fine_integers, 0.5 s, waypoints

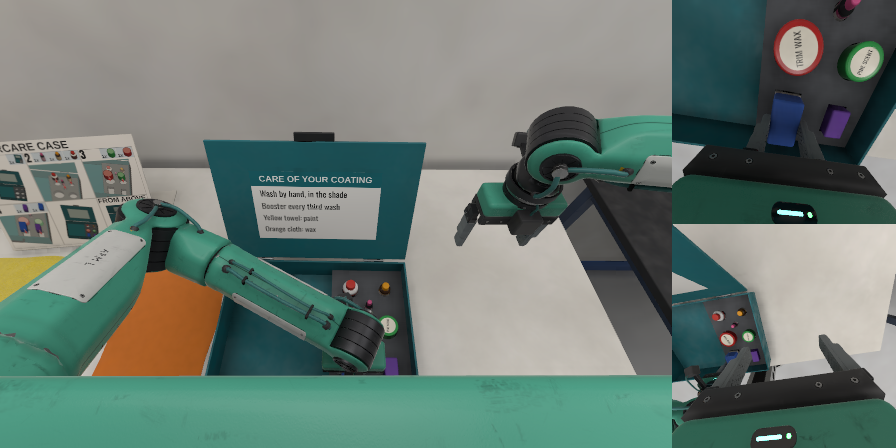R 427 -274 322, 1 0 -100, 0 -100 0, 100. L 264 -33 81, 0 0 -100, -2 -100 0, 39. Base. Head 0 54. Camera 128 -2 788, 58 0 -82, 0 -100 0
42749,-27412,32191,31376,-2,164,9980,26369,-3306,8089,31405,-375,-17,3883,0,0,0,-16,9507

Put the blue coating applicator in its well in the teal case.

42746,-27448,32164,31376,-3,166,9980,26337,-3303,6776,31442,-372,-15,3094,-3,-4,-2,-20,9508
